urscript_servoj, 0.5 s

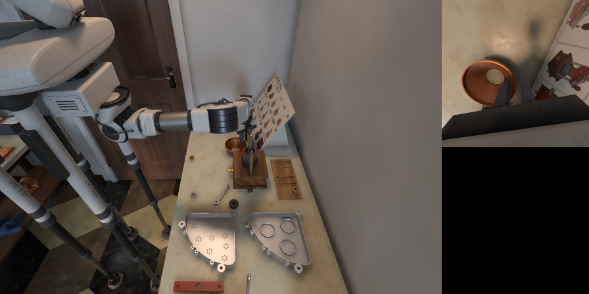R joints 14 99 -112 97 -82 67 -41, 686 269 53, -1 0 -100, 86 51 -1, 20. Torso joints 668. Base. Camera 622 -595 786, -5 74 -67, 100 2 -5
servoj([0.2365, 1.7309, -1.9586, 1.6864, -1.4345, 1.1752, -0.7118])
rq_move(209)
set_torso([0.668])
set_base([0.000, 0.000, 0.0000])

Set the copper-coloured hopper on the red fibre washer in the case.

servoj([0.2337, 1.7321, -1.9641, 1.6905, -1.4449, 1.1709, -0.7020])
rq_move(255)
set_base([0.000, 0.000, -0.0006])
